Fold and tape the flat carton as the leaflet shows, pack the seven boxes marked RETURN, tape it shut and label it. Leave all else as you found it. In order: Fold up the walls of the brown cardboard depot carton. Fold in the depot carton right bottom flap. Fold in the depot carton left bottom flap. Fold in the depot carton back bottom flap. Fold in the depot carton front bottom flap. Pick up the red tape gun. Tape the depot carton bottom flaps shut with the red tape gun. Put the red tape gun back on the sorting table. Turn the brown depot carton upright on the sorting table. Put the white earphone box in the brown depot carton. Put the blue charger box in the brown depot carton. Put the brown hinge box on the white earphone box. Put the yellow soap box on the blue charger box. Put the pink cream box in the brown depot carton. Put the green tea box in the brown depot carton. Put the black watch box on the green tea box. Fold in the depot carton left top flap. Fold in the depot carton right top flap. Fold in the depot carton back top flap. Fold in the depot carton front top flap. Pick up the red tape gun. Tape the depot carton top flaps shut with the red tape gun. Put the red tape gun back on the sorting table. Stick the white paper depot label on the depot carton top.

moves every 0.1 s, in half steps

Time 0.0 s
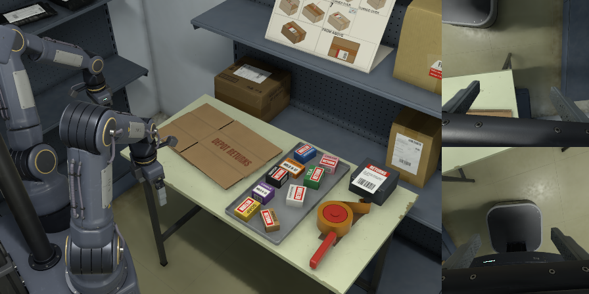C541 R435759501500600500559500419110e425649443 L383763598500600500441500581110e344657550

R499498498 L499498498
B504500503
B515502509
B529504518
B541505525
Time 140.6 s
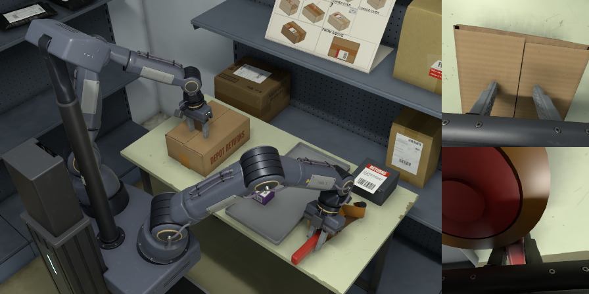C541 R552802480473593474570500428022e513703464 L466777589503600504421500562056e394684578

R499424501e471472491
R498400507e461464489
R493396514504504499500
R485410537507508502500
R475434559511514504500
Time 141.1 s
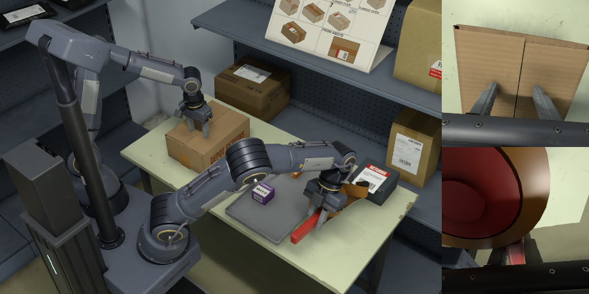C541 R551779483471593476568502427022e504695463 L466777589503600504421500562056e394684578

R465454584514520504500
R457466599517522507500
R454474605518524508500
R455476606519526507500
R455474606519524507500
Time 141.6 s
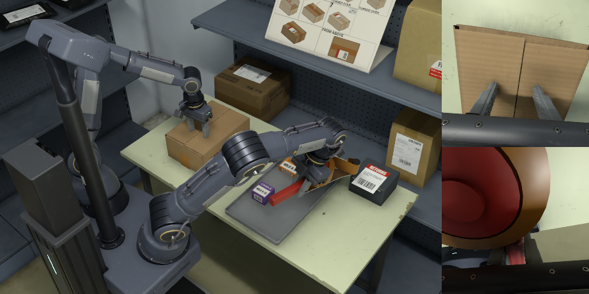C541 R540771510462592496550517415022e503693467 L466777589503600504421500562056e394684578

R455472606519524507500
R457472608518526505500e499498508
R457472608520526504500
R457472608521526506500
R458472607519526507500
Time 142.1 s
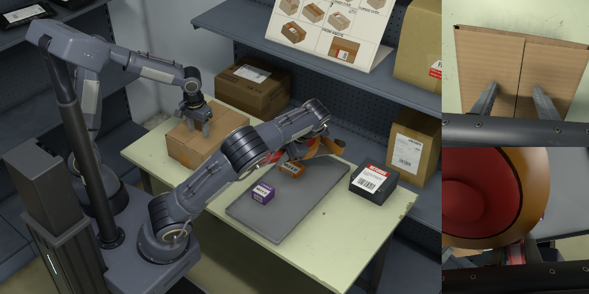C541 R528764539457588520527534410022e503692470 L466777589503600504421500562056e394684578

R458472609519526507500
R460472605518524505500
R461472604518522508500
R463472603519522512500
R466470600520518522500
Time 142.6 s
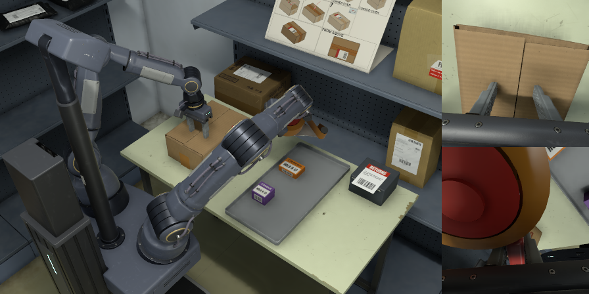C541 R517757568456579543503549413022e504693477 L466777589503600504421500562056e394684578

R467468599518514532500
R475468592517508544500e551556546
R476464591519502555500
R485464583519498561500
R487460581520494568500
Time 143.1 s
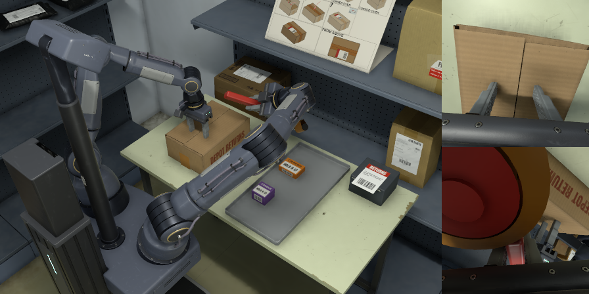C541 R510748593429543556473556422022e517710492 L466777589503600504421500562056e394684578

R488460580520494571500
R488462577518494569500
R485464577516494566500
R482468580512496564500
R474476582504498555500
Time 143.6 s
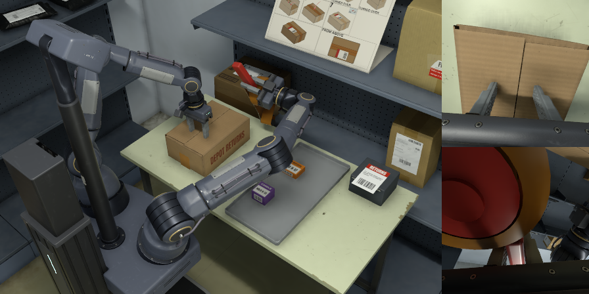C541 R507738615417482553445539426022e523738514 L466777589503600504421500562056e394684578

R462484584496500546500
R448494586486500536500
R446502580482500524500
R462502550487502512500
R483500517496502504500
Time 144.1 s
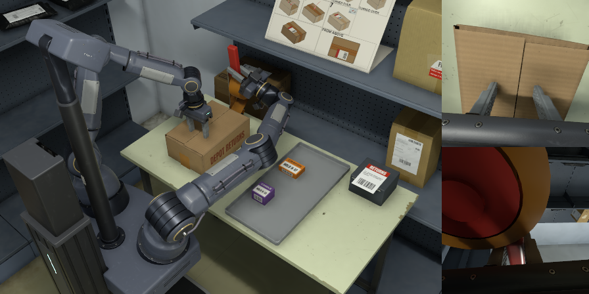C541 R496738636426462555437513423022e515748530 L466777589504600504421500562056e394684578

hold
R499498499500500497500
hold
hold
hold
hold
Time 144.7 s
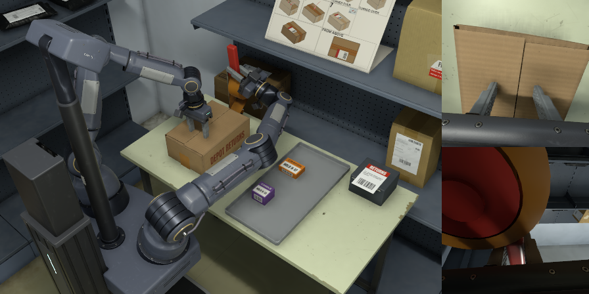C541 R496738636426463556436512424022e515748530 L466777589503600504421500562056e394684578

R499498496
hold
hold
hold
R499498499496500504500
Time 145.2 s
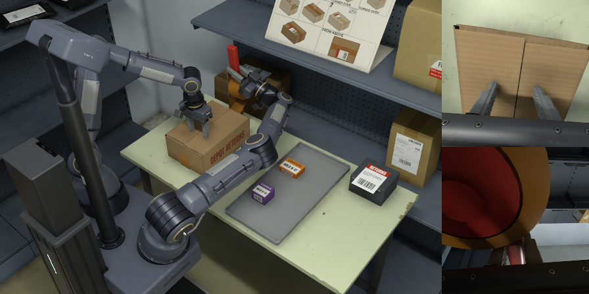C541 R496738636426463556436512424022e516748529 L466777589503600504421500562056e394684578

R499500499491500508500
R500500500490500509500
R499496501490500509500
R497480500
R496462498
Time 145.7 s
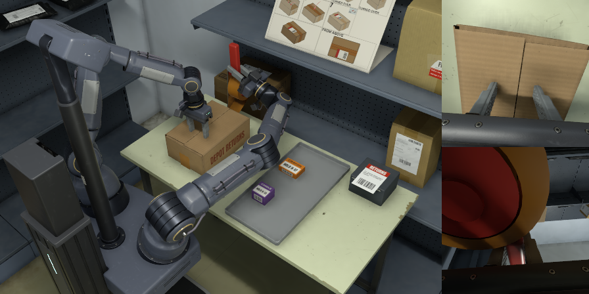C541 R496736636428463559436504424022e517747527 L466777589503600504421500562056e394684578

R495454497
R493456495
R491460492499498501500
R485468489501498499500
R483474483504500499500
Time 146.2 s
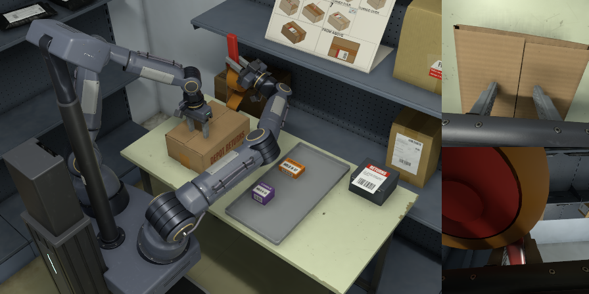C541 R495727635427463558436506424022e517741526 L466777589503600504421500562056e394684578

R481482479504500496500
R480488478506498495500
R479492476506498495500
R476496473504500496500
R473496470503500497500
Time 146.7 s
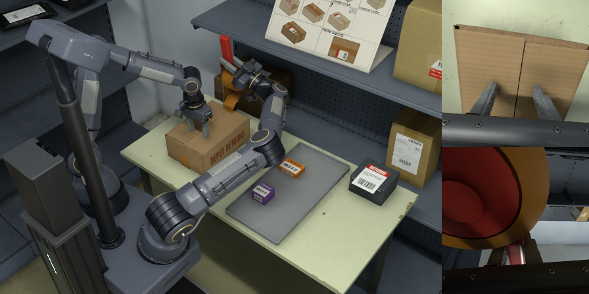C541 R489724628426462555436515425022e519737520 L466777589504600504421500562056e394684578

R472500469502498496500
R473502470503498495500 L497508503500502500514
R484502482503500497500 L493490507501514499500
L488472513503532497500
L484462525505552493500
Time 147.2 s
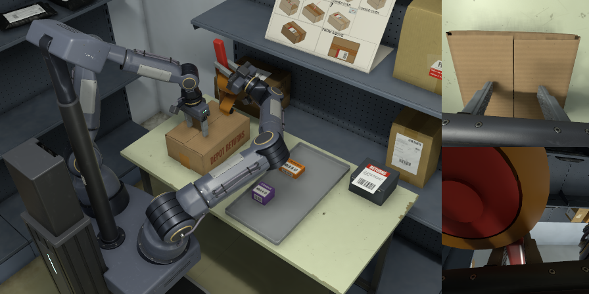C541 R485724623425463554437518425022e522734514 L464774591505600505433500575070e391683579

L484464536505568490500
L482476546503578492500
L484486551503588492500
L488498550502590490500
R499502499 L493508549501590492500
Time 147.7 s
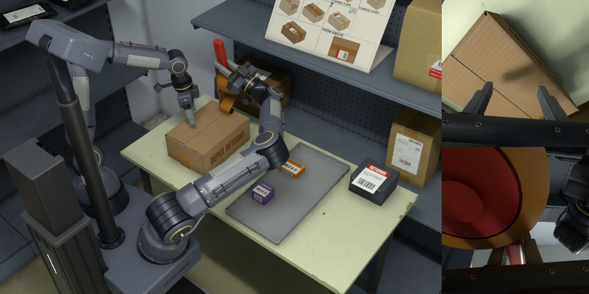C541 R485724623425463554437518425022e522734514 L461770605516599498506501600070e381685584

L500516543501586492500
L506524534498584491500
L510526523498568494500
L508524515499550496500
L502520506500528497500
